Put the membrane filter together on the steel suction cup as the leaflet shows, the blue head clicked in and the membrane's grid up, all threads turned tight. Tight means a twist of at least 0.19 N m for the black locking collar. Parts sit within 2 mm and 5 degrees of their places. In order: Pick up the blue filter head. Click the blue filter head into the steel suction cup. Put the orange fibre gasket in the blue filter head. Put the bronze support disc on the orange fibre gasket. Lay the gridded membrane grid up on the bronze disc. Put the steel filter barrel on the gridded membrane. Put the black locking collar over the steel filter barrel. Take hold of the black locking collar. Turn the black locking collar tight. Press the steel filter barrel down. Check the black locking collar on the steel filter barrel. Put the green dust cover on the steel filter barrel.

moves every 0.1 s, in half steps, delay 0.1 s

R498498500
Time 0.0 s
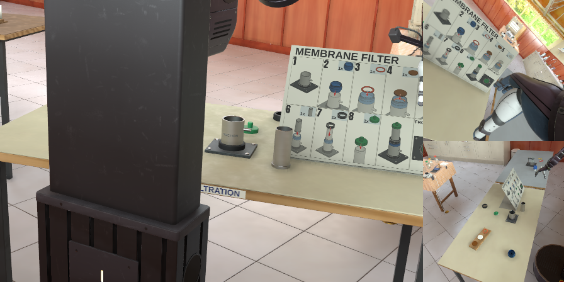C519 R615576564500600500544500590081t513490603i518589604m503590605r489590602l476588586e596481501

R498500498
R501502492500504500500
R505504479502508502500
R510510465502512504500
R510518450503518506500
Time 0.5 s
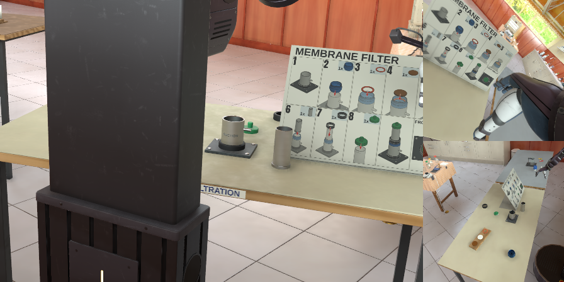C519 R616577560498600501548500587081t513490603i518589604m503590605r489590602l476588586e596482496

R505528443503522508500
R494540438503524512500
R480554438504524516500e506566423
R461566446504524520500
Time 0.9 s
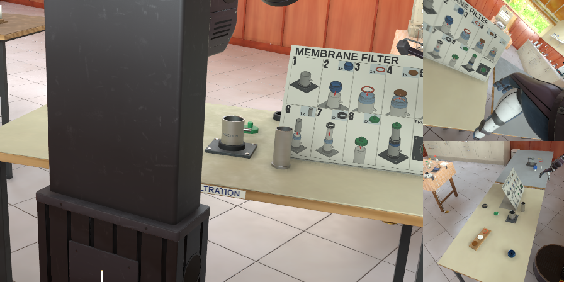C519 R616585547491599505562502578081t513490603i518589604m503590605r489590602l476588586e598492482

R434578460505522526500e499596432
R407586479508518529500e495610444
R378588505508512535500e491624463
R351582531509504537500e488632481
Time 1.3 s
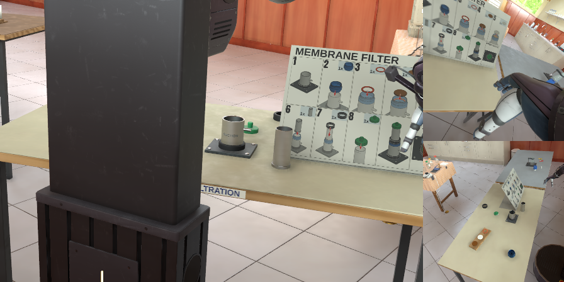C519 R597602543471595512571512570081t513490603i518589604m503590605r489590602l476588586e597514471

R326568556509494539500e483640506
R308546579510482535500e483634538
R295526588510468529500e480628567
R296502590510454519500e477614592
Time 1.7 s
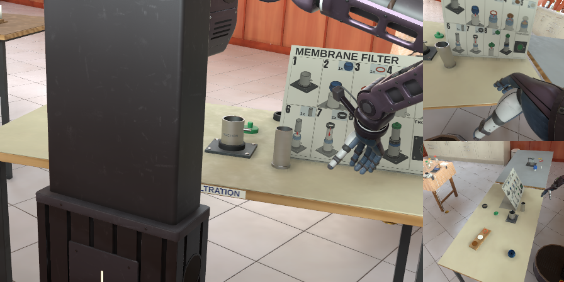C519 R563613554449585514561523576081t513490603i518589604m503590605r489590602l476588586e593542477

R307484581511444505500e476592612
R327472566513438492500e478564626
R351466551516436480500e478538632
R374466536517434472500e478518630
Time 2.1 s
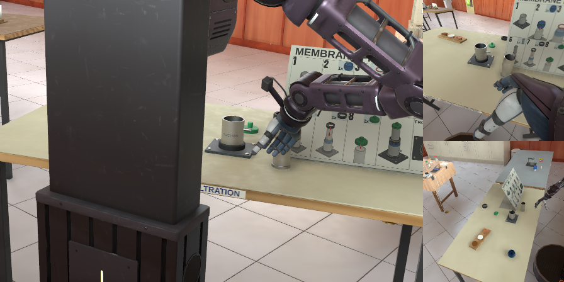C519 R521608571448585498520515597081t513490603i518589604m503590605r489590602l476588586e588558503

R392468524518434467500e478500628
R413472513520438465500e477486618
R434476506520444463500e477476606
R452480502518452466500e477470592
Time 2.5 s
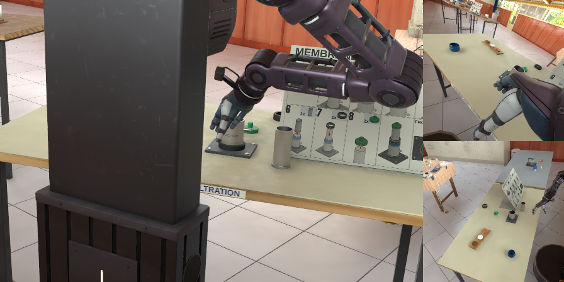C519 R505603574470595492482502598081t513490603i518589604m503590605r489590602l476588586e583556528

R466486500514460468500e477468577
R476490499513466472500e480470563
R484492500509474477500e484474548
R490494499506482483500e488480534
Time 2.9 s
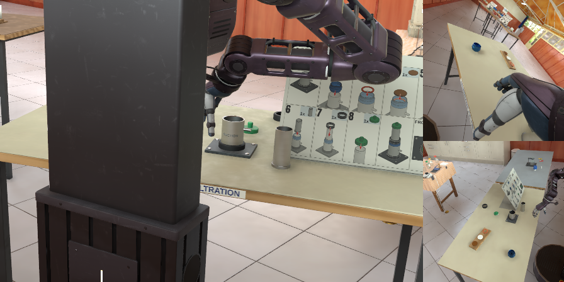C519 R499601574496600498453500588081t513490603i518589604m503590605r489590602l476588586e578550541

R494496499503490492500e494488519
R496498500502496498500
hold
R498500500
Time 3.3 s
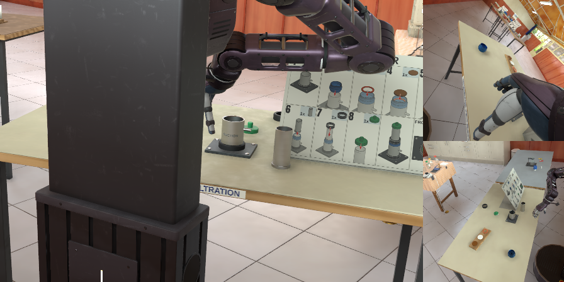C519 R498600574500600500449500586081t513490603i518589604m503590605r489590602l476588586e577549544

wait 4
R496500500
hold
hold
hold
B501503500
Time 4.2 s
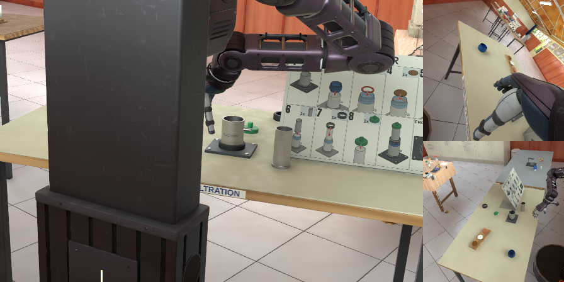C519 R498600574500600500449500586081t513490603i518589604m503590605r489590602l476588586e577549544

B502510501
R496500500 B505520502
B507531503
B510540504
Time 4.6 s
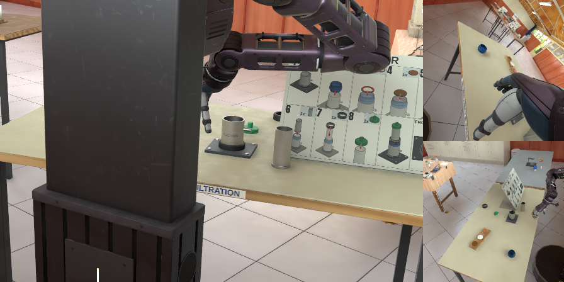C519 R492600579499600500449500586081t513490603i518589604m503590605r489590602l476588586e571549550

B511548505
B513555505
B514561506
B515564506
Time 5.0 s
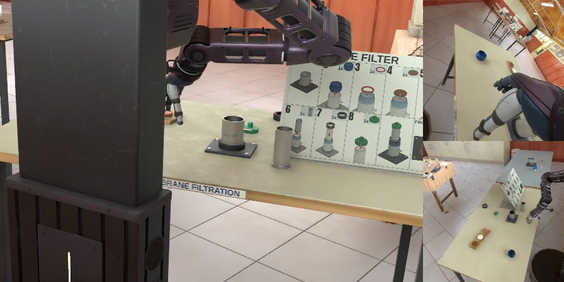C519 R475600592500600500448500585081t513490603i518589604m503590605r489590602l476588586e552549566

B516567506
B516567506
B515566507
B514563506
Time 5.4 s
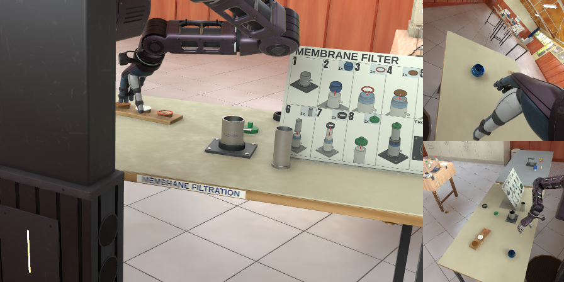C519 R448600613500600500446500584081t513490603i518589604m503590605r489590602l476588586e528549585

B514559506
B513553505
B511546504
B509538503
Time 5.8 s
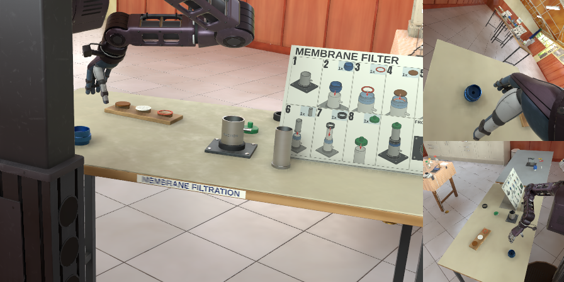C519 R429600626500600500445500583081t513490603i518589604m503590605r489590602l476588586e508549601

B507528503
B504518502
hold
hold
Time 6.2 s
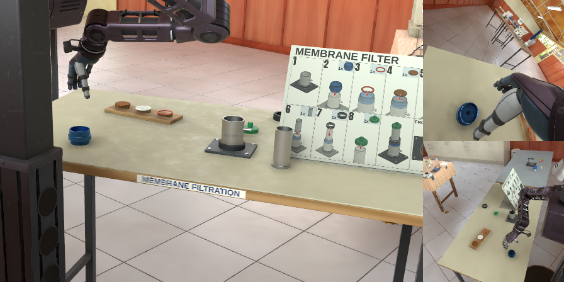C519 R420600633500600500444500583081t513490603i518589604m503590605r489590602l476588586e501549607

hold
hold
hold
hold
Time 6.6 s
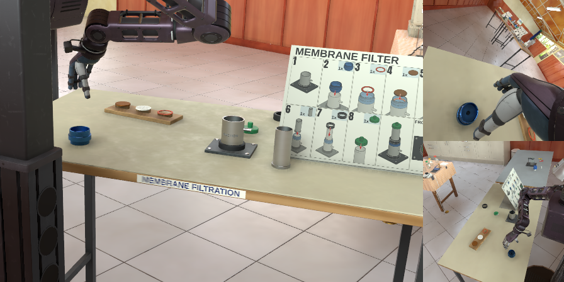C519 R421600632500600500444500583081t513490603i518589604m503590605r489590602l476588586e501549606

hold
hold
hold
R498510500e500510500
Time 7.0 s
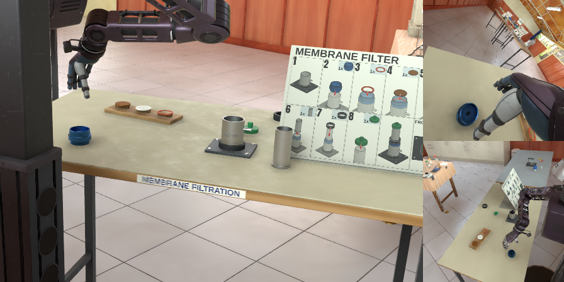C519 R420600632500600500444500583081t513490603i518589604m503590605r489590602l476588586e501549607

R498526500e500526500
R498538500e500540500
R498542500e500542500
R498536500e500536500
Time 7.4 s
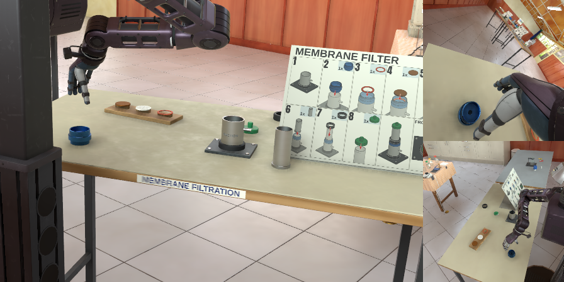C519 R420606632500600500444500583081t513490603i518589604m503590605r489590602l476588586e501556606

R498520500e500522500
Re500508500
hold
hold
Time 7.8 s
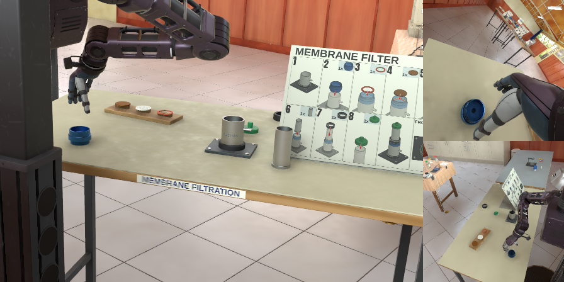C519 R421610632500600500444500583081t513490603i518589604m503590605r489590602l476588586e501558606

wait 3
Ri501500500r500489501l500497502
Rm501500500r500467495l501480506
Ri502500500m502500500r501449473l505453495
Rr502458459l506450470
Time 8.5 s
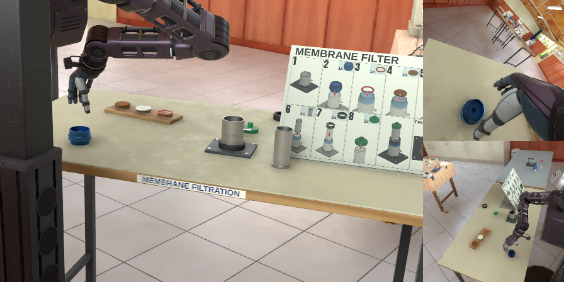C519 R421610632500600500444500583081t513490603i519589604m504590605r490553595l478563591e501559606

Rr502480461l504469461
Rr500496479l501492474
Rr500500493l500501489
Rt500502501i500498501m500498500r500500498l500501495
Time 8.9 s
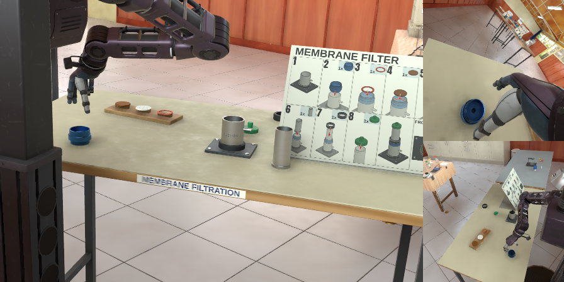C519 R421610632500600500444500583081t513489603i520589604m505590605r491534557l482532554e501559606

R496510500t500505501i500493501m500495500
R496522500t500504501m500495500
R496532500t500505501m500495500
R496538500t500508501i500499500
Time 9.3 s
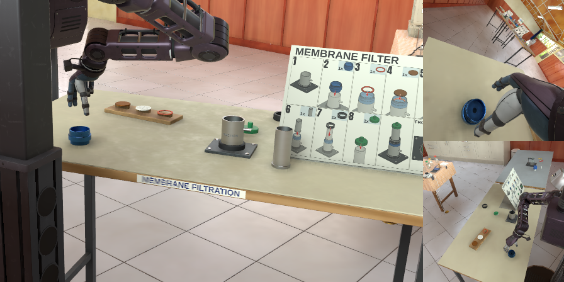C519 R420613632500600500444500583077t513494604i520582605m505585605r491533556l482533550e501561605

R496536500t500502500m500499500
R496528502t500508501i500495501m500496500r500500499
R498516500t500498500i500500499m500499500
Ri500501500
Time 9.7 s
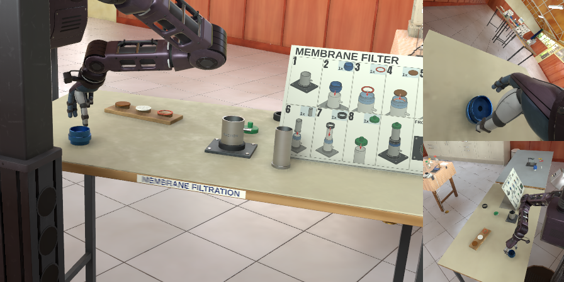C519 R420620632500600500444500583067t513501605i520579606m505581605r491533555l482533550e500564603

Rt500496499
Ri500501500
Rr500500501
hold
hold
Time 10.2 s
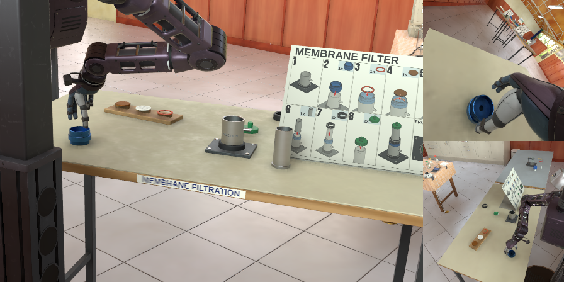C519 R420620632500600500444500583072t513497604i520582605m505582605r492533556l482533550e500564603

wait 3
R500510498
R502520496
R502526496e498506496
R500524498e496506498
R498520502
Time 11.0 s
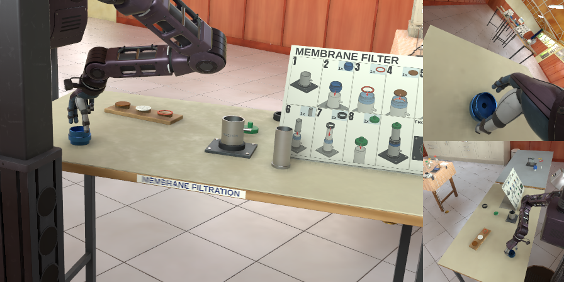C519 R421624632500600500444500583072t513497604i520582605m505582605r492533556l482533550e499565602

R498516500
R498508500
R498504500
hold
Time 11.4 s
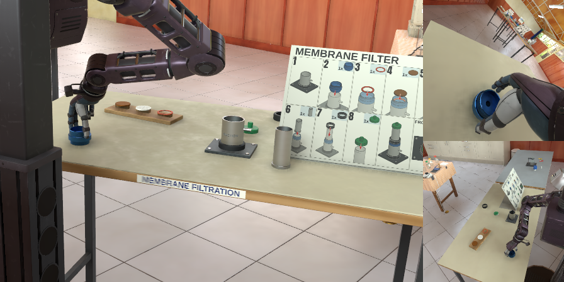C519 R421626632500600500444500583072t513497604i520582605m505582605r492533556l482533550e499567602

hold
Rt500506500i500494500m500494500
Rt500512500i500488500m500488500
Rt500512500i500488500m500488500
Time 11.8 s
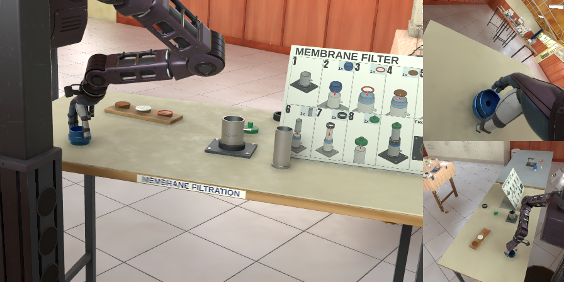C519 R421627632500600500444500583056t513505605i520573605m505573605r492533556l482533550e499567602

Rt500512500i500489500m500488500
Rt500503500i500499500m500499500r500500499
Rt500511499i500496500m500496499r500501498l500500499
Rt501522497i499491499m500492498r500500497l501500498
Rt502527495i499488498m500488497
R498496500t502525495i499488498r500500498l501501498
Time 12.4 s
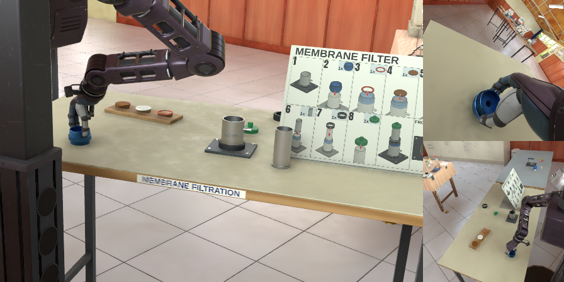C519 R421627632500600500444500583046t513510605i520569605m505569605r492533553l482533548e499567602

R500480500t502528494i499485498m500485497r500500498l501500498
R506460502500504498500r500500498
R528440502500508498500r500500498l500500498
R552430501500514500500
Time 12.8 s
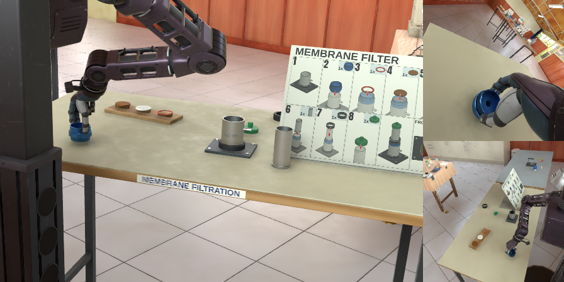C519 R422621632500600500446500584045t513510605i521568605m505569605r492533551l483533547e502563602

R576434501500518500500r500500498l500500498e564444466
R592446502500520500500e569440451
R600456503500522500500e568440437
R604464503500524500500t503528493r500501499l500501499e561444426
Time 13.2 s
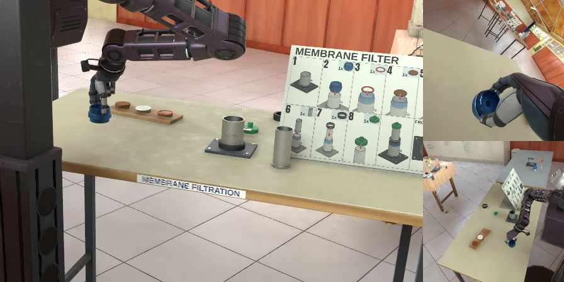C519 R442608632500600500459500591045t512510605i521568605m505568605r492533549l482533544e516551592

R604472503500524500500e553446420
R604476501500524498500e547448417
R606478501500524498500e537450417
R606482503500524500500i498485498r500501499l500501499e527454420
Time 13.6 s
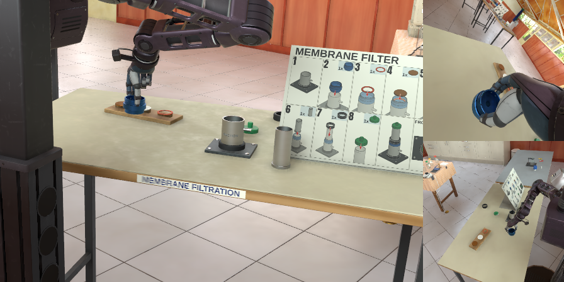C519 R461603633500600500474500596045t513511604i521568605m505569606r492534548l482534544e525541575

R608486503500524500500
R610488503500524500500
R608490503500524498500
R608492503500524498500m500485496r499501499
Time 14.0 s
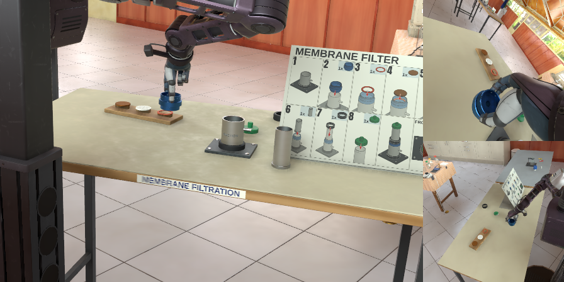C519 R488600633500600500493500600045t513511604i520568605m505569606r492535548l482535543e528533560

R606496503500522498500
R606498503500520500500
R594502502500516500500
R580504503500512498500
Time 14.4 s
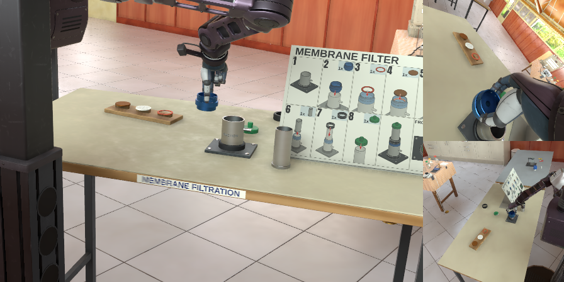C519 R507600634499600500506500600045t513511604i520568605m505569606r491536547l482535543e529530552

R558510502500508498500
R536512502
R516508499
hold
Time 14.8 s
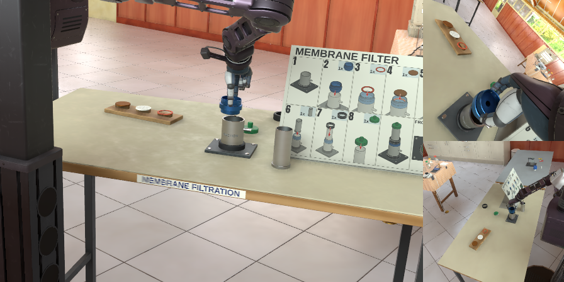C519 R519602634500600500510500599045t513511604i520568605m505569606r491536547l482535543e528530551

hold
hold
hold
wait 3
R502502498
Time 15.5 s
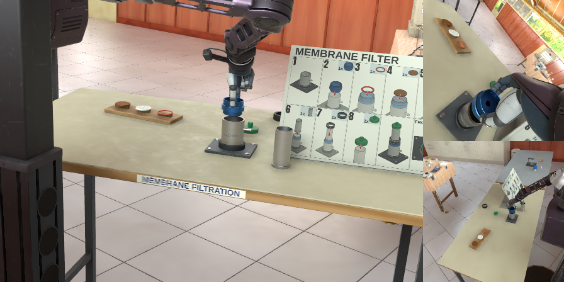C519 R519602634500600500510500599045t513511604i520568605m505569606r491536547l482535543e528530551

R504506496
R504512496
R500518498
R496522500
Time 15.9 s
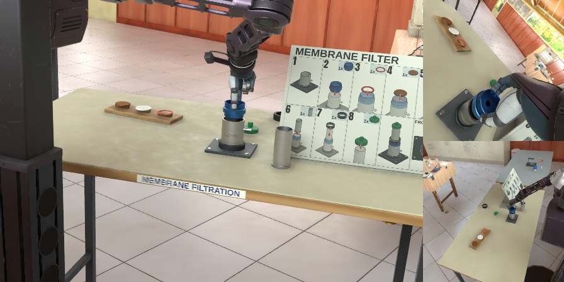C519 R520606633500600500510500599045t513511604i520568605m505569606r491536547l482535543e528531551

R496522500
R498512500
hold
hold
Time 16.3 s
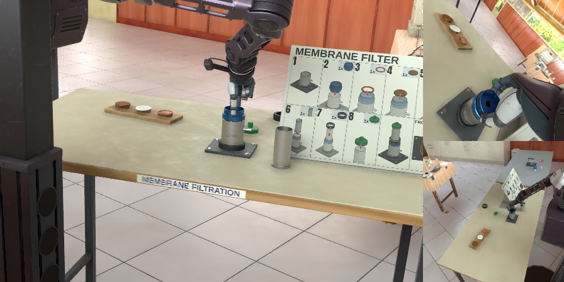C519 R520608633500600500510500599045t513510604i520568605m505568605r491536547l482535543e528532552

R498508500e501498508
R498514500
R498520500
R498526500
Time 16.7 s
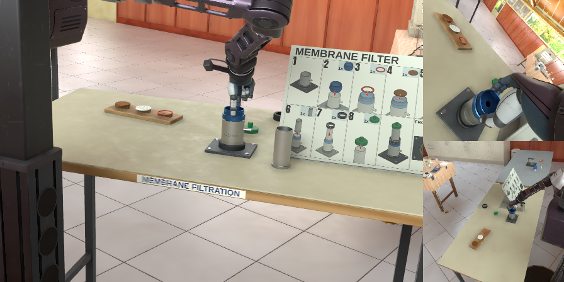C519 R520609634501600501510499599045t513509604i520567605m505568605r491536547l482535543e528532553

R500530500
R500534498
R500534498
hold
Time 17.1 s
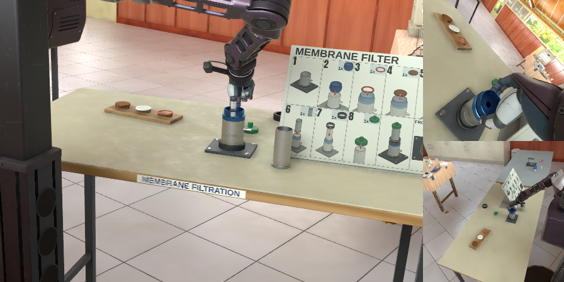C519 R519609634501600502511498599046t513508604i520566605m505567603r491536547l482535543e528532554

R500524498t502531494m500488499
R500512496
R500502498
R500494498
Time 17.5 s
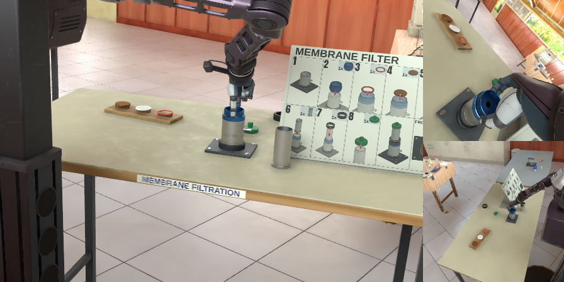C519 R520608633500600501510499599046t513509604i520567605m505567605r491536547l482535543e528532553

R498494500
hold
R498496500
Rt501528494m499486496
Rt501522496i499489498m500489497
Rt500507500i500496500m500496500
Rt500499500i500501500m500501500
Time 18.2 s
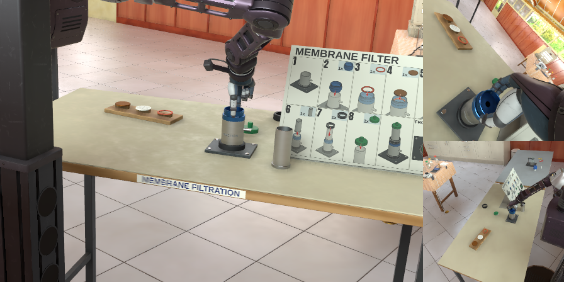C519 R520608633500600500510500599046t513509605i521568605m505568605r491536547l482535543e528531553

Rt500497500i500503500m500504500
R498494500t500496500i500505500m500505500
R498482500t500493500i499508500m500508500r500500503l500499503
R492470505t499496500i499505500m500505500r500499503
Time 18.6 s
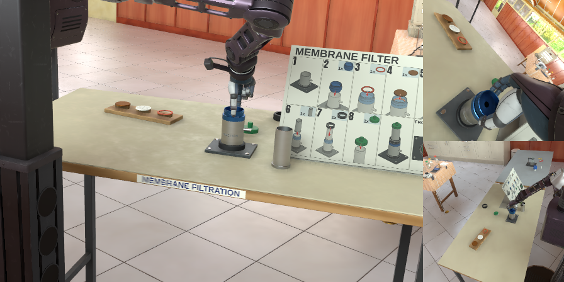C519 R520606633500600500510500599057t513504605i521573606m505573605r491536548l482535543e528531552

R474470528r500498506l501498505
R455480553t499501500r500499503l500500503
R437496576t500501500r500500503l500500502
R427506587r500500502l500500501e494516595
